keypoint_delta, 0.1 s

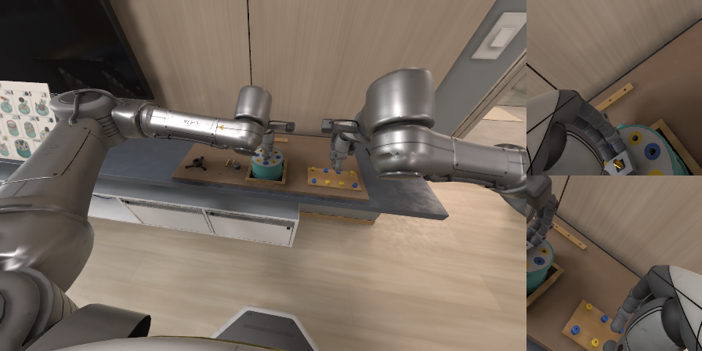R 190 312 357, 0 100 0, 15 0 99, 3, tips 17 37 122, 18 65 124, 7 47 80, -11 43 71. L 12 378 486, 1 100 0, -15 0 -99, 27, tips 15 -27 134, 26 -70 135, 7 -71 135, -11 -47 60. Base. Head 9 45. Camera 481, 0 71 70, 100 0 0

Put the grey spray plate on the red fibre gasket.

R500500500500500505499500496i500499500m500500500r500500500 L498484500499500493501500507t499504500i500496500m500497500r500501503 B500500500
